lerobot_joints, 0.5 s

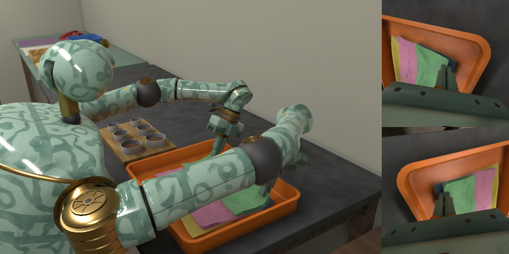R joints 120 11 -110 51 -100 127 -97, 615 -126 40, -42 1 -91, -91 1 42, 2. L joints 117 10 -103 47 -112 134 -104, 620 122 40, -43 -1 -91, 90 -2 -43, 2. Torso joints 123. Base. Camera 57 -733 606, 44 80 -41, 87 -50 -4
{"right_j1.pos": 120.5, "right_j2.pos": 11.5, "right_j3.pos": -110.5, "right_j4.pos": 51.2, "right_j5.pos": -100.5, "right_j6.pos": 126.6, "right_j7.pos": -96.9, "right_grip.pos": 2, "left_j1.pos": 116.8, "left_j2.pos": 10.0, "left_j3.pos": -102.7, "left_j4.pos": 46.6, "left_j5.pos": -112.2, "left_j6.pos": 134.2, "left_j7.pos": -104.0, "left_grip.pos": 2, "t1.pos": 123.1, "forward.pos": 0.0, "left.pos": 0.0, "turn_left.pos": 0.0}

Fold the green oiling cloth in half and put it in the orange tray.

{"right_j1.pos": 119.4, "right_j2.pos": 8.2, "right_j3.pos": -112.7, "right_j4.pos": 44.0, "right_j5.pos": -100.6, "right_j6.pos": 129.0, "right_j7.pos": -102.3, "right_grip.pos": 3, "left_j1.pos": 116.1, "left_j2.pos": 5.4, "left_j3.pos": -106.3, "left_j4.pos": 36.8, "left_j5.pos": -112.1, "left_j6.pos": 137.2, "left_j7.pos": -111.5, "left_grip.pos": 3, "t1.pos": 123.1, "forward.pos": -0.1, "left.pos": 0.0, "turn_left.pos": 0.0}
